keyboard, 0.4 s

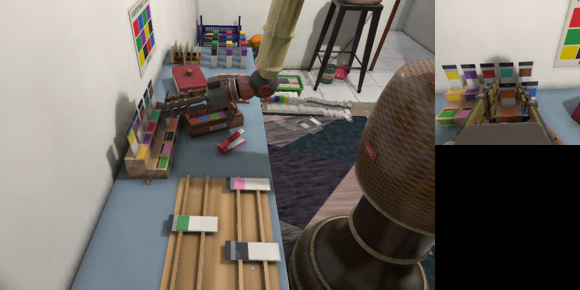R -138 445 699, -96 27 3, 3 0 100, 44. Camera 553, 0 65 76, 100 0 0

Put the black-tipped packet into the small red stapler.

> d37 r10 s26 l5 z4
